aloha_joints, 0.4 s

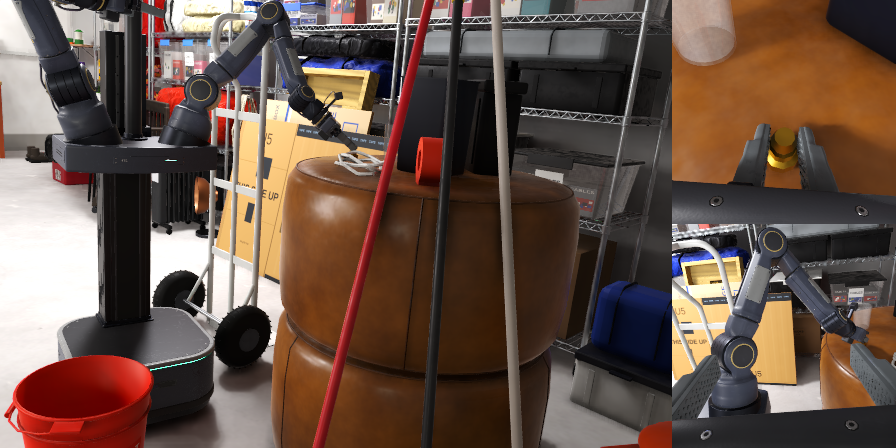R joints 20 14 26 94 54 98 78, 353 -70 1305, -37 92 -13, 93 37 -3, 110. L joints 60 22 25 117 48 -38 128, 414 573 973, 43 65 -63, 83 -55 0, 23. Torso joints 552. Camera 1950 -503 1163, -81 54 -23, 54 84 8
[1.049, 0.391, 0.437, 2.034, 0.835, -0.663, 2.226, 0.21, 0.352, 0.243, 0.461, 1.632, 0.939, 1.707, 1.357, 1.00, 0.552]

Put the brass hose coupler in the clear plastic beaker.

[1.009, 0.274, 0.382, 1.957, 1.170, -0.505, 1.913, 0.00, 0.352, 0.243, 0.461, 1.633, 0.939, 1.707, 1.357, 1.00, 0.553]
